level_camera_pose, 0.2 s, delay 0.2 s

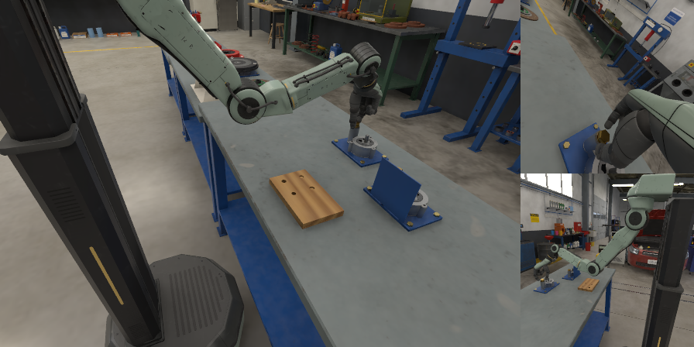R 346 418 880, 1 100 -1, 62 0 78, 19, tips 19 30 148, 20 83 150, 8 52 89, -14 48 79. Base. Camera 518, 1 60 80, 100 -1 0
R587605470501600499562500578019t500500500i500500500m500500500r500500500 B500500500

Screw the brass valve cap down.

R587605470500600500509500600019
